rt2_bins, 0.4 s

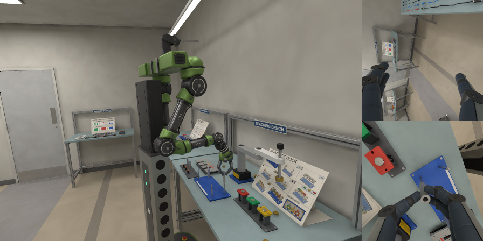R 262 -264 981, -6 6 -100, -77 63 9, 6, tips 0 -11 145, 12 11 146, -12 13 146. L 93 631 1134, 3 82 -58, -2 -58 -82, 126, tips 0 75 145, 12 -74 147, -12 -74 147. Base. Camera -520 -1128 1522, 48 86 -16, 87 -49 -6

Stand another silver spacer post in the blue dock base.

0 128 128 121 128 128 128 255 128 128 128 128 128 128 128 128 128 128 128 128 128 128 128 0 128 128 128 128 128 128 128 128 128 128 128 128
